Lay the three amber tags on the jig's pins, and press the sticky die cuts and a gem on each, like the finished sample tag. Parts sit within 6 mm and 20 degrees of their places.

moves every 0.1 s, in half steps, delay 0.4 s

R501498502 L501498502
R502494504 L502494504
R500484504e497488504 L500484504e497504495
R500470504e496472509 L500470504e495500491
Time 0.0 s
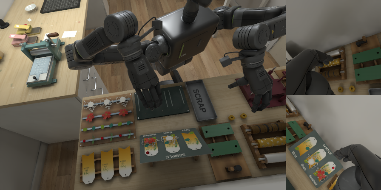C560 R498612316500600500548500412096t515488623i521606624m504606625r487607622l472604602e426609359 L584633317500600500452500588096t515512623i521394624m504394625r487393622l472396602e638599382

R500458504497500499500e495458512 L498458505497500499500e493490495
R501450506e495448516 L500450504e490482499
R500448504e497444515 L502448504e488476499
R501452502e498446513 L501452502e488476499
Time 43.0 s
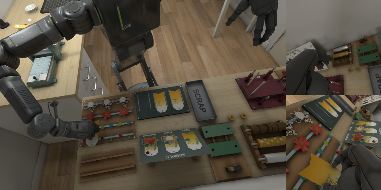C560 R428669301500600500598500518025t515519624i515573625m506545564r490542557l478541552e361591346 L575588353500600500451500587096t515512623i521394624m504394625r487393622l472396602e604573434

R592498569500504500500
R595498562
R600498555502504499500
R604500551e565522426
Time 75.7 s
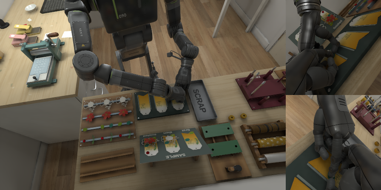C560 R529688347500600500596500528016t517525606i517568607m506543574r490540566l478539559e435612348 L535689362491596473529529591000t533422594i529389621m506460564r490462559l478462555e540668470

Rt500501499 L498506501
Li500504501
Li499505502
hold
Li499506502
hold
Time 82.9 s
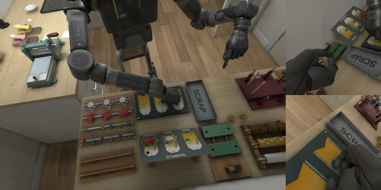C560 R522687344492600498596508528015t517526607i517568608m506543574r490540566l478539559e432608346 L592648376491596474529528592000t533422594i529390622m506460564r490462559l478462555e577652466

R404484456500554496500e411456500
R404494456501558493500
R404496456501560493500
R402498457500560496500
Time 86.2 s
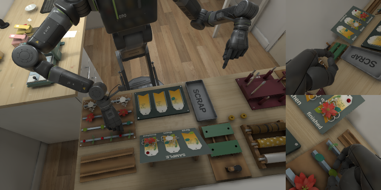C560 R455687312502600495544495410007t517531607i518563608m506543574r490540566l479539560e375607358 L591648376491596474529528592000t533422594i529390622m506460564r490462559l478462555e577652466

Rt500502500m500500497r500500497l501501498
Ri500499500r500501498
hold
Ri500498500m500501499
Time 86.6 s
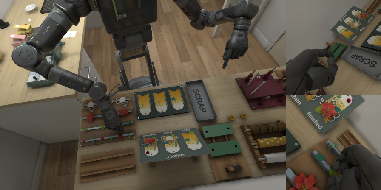C560 R455687311502600495544495410006t517531606i518561607m506543571r490540564l478539557e375607358 L591648376491596474529528592000t533422594i529390622m506460564r490462559l478462555e577652466

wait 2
R500498500
Rr500500499
R500496500t500502499i500497499
R500492500
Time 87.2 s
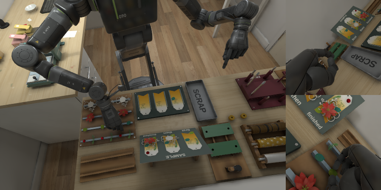C560 R455687312502600495544495410006t517532606i518561608m506544568r490541561l479540555e374607358 L591648377491596474529528592000t533422594i529390622m506460564r490462559l478462555e577652466

R505478504
R515462510t500502500
R538456525503500501500
R564460538e537492476
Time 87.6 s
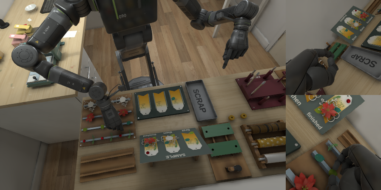C560 R455687311502600495544495410004t517533606i518560607m506544568r490541561l479540555e374607358 L591648376491596474529528592000t533422594i529390622m506460564r490462559l478462555e577652466

R586472549e557500467
R594486556e572512466
R598496559501500502500e582522467
R598498559e591526471
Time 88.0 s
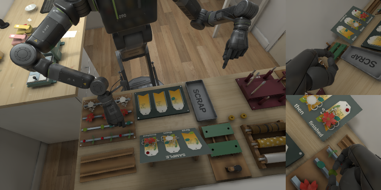C560 R460680315502600496544496410004t517533606i518560607m506544568r490541561l479540555e375605357 L591648376491596474529528592000t533422594i529390622m506460564r490462559l478462555e577652466

R595498558503502501500e596522476
R598498559e601524482
R598498559e603524490
R596498560e607522497
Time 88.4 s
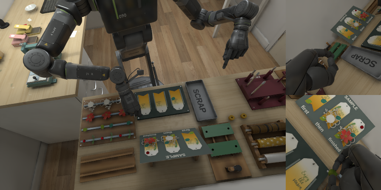C560 R480677327501600497544496410004t517533607i518560607m506544568r490541561l479540555e390607350 L592648376491596474529528592000t533422594i529390622m506460564r490462559l478462555e577652466

R595498558501500502500e608518503
R595500558503500501500e606520511
R595498558e605518518
R589500556e600516526
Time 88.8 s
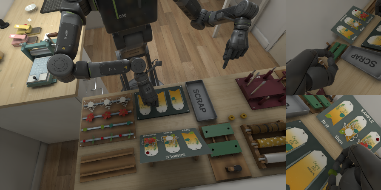C560 R501677339501600498543498410004t517533607i518560607m506544568r490541561l479540555e411612347 L592648376491596474529528592000t533422594i529390622m506460564r490462559l478462555e577652466

R578508549500500500500e586516529
R565518540e568530534
R539528527e539546534
R519528515e516548530
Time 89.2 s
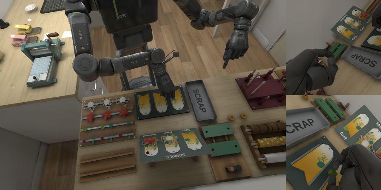C560 R522677351500600499543499410004t517533607i518560607m506544568r490541561l479540555e433616349 L592648376491596474529528592000t533422594i529390622m506460564r490462559l478462555e577652466

R505518504e505530518
hold
hold
hold
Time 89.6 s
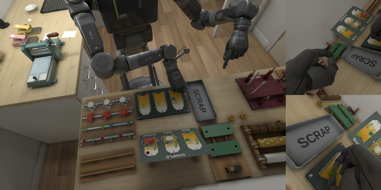C560 R534682359499600499543500410004t517533607i518560607m506544568r490541561l479540555e448622355 L592648377491596474529528592000t533422594i529390622m506460564r490462559l478462555e577652466

hold
hold
hold
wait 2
R496506500502508499500
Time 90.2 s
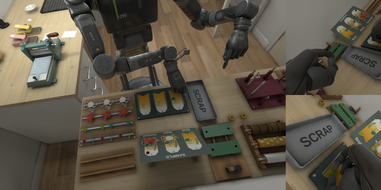C560 R534683359500600499543499410004t517533607i518560607m506544568r490541561l479540555e448626358 L592648376491596474529528592000t533422594i529390622m506460564r490462559l478462555e577652466

R496514500502514499500e505524518
R498514501502510499500e504530520
R498512501502504499500e501526515
R498510501e499520512
R497506499e499518512
Rt500500499i500501500m500500502r500500501l500500501
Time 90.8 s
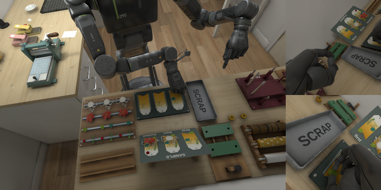C560 R534685359500600500537500407004t517533607i518560607m506544568r490541561l479540555e448628359 L592648376491596474529528592000t533422594i529390622m506460564r490462559l478462555e577652466

Rt500496501i499505500r500500502l500499502
Rt500493501i499508500m500501504r499500504l500498503
Rt500493502i499507501m500500502l500499503
Rt500496500m500500502r500500502
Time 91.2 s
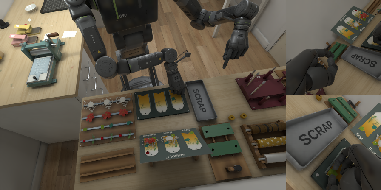C560 R534687359500600501537501407004t517533607i518560607m506544568r490541561l479540555e447632362 L592648376491596474529528592000t533422594i529390622m506460564r490462559l478462555e577652466

Rt500498499i500502500m500499503r500500502l500500501
hold
hold
hold
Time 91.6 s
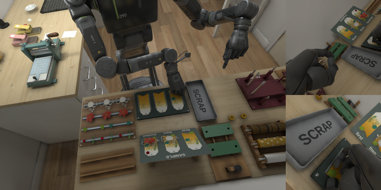C560 R534687359500600501537500407015t517526608i517567608m507544572r490541565l479539559e447633362 L592648376491596474529528592000t533422594i529390622m506460564r490462559l478462555e577652466

R497496504501500502500
R495494507502500504500
R490494515506500503500
R486494521508500502500
R486496521508500502500
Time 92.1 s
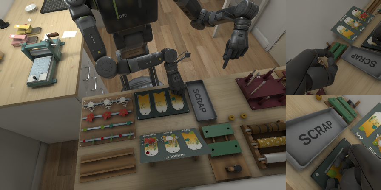C560 R534687359500600501536501407016t517525606i517569608m506543574r490541566l478539559e447633362 L592648376491596474529528592000t533422594i529390622m506460564r490462559l478462555e577652466

R489498517508500502500
R494502510
R497506504
R498506501
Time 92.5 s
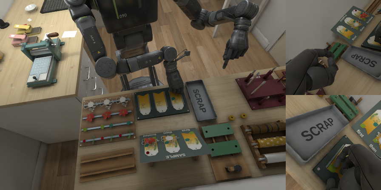C560 R532686363498600505536505407016t517525606i517569608m506543574r490541566l478539559e447633362 L592648376491596474529528592000t533422594i529390622m506460564r490462559l478462555e577652466

R498506501
R498508501
R498510501
hold
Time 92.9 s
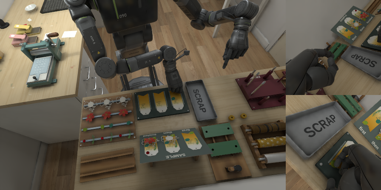C560 R531687364497600508536508407016t517525606i517568607m506543574r490541566l478539559e446634362 L592648376491596474529528592000t533422594i529390622m506460564r490462559l478462555e577652466

Ri499502502
Ri499502503
R496508502
hold
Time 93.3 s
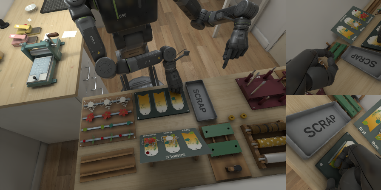C560 R531688364498600507536507407015t517525606i517567606m506543574r490541566l478539559e446634362 L591648377491596474529528592000t533422594i529390622m506460564r490462559l478462555e577652466

R496504502i499503503
R496496500t500503500i500499502
R490478494501494502500t500501500i500500501
R482458483501488502500t500503499i500498499m500500498r500500498l501501499
R461450462500478500500i500497498m500500497r500500497l501501498e451464460
R442458443499468498500i500498499m500500497r500500497l501500497e420460452
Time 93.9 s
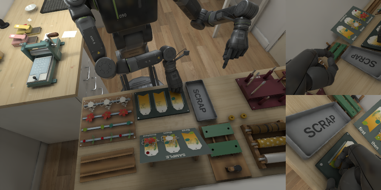C560 R531687364498600507536507407016t517525606i517568607m506543574r490541566l478539559e446634362 L592648377491596474529528592000t533422594i529390622m506460564r490462559l478462555e577652466

R430472429496462497500t500501501i500500501m500500502r500499502l500500502e397460456
R425484424496456497500t500501500i500499500m500500501r500500501l500500501
R423492424496452497500t500500501i500499501m500500502r500500502l500500502
R423496424498450496500t500501500i500498500
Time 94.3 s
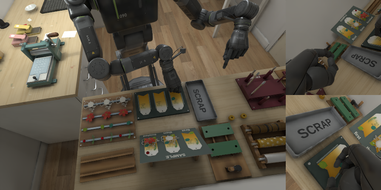C560 R526680359496600506547508412011t517528606i518566607m507543572r490541564l479540558e441630358 L592648377491596474529528592000t533422594i529390622m506460564r490462559l478462555e577652466

R424498423498448496500t500502499i500498499m500500498r500500499l500500499
R424500423498448496500t500501500i500499500m500500501r500500501l500500501
R423500424498448496500r500500501
R423498424499450494500e442444497
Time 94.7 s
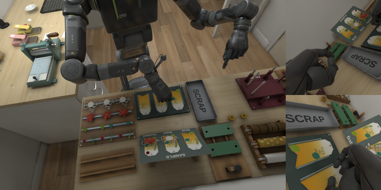C560 R510677343496600503573505432010t517529606i518565608m507543573r490540565l479539559e418622350 L591648376491596474529528592000t533422594i529390622m506460564r490462559l478462555e577652466

R428498425499452494500
R431496426497456495500
R431498430498458496500
R429500431500458496500
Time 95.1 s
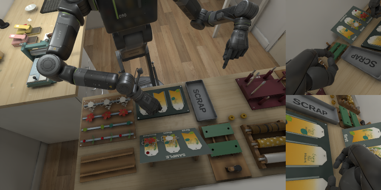C560 R494677327498600501593502463008t517530606i518564608m507543574r490540566l478539560e399614349 L592648376491596474529528592000t533422594i529390622m506460564r490462559l478462555e577652466

R434500436500462496500
R445504444501468497500
R461512462499478498500
R476520477499488498500
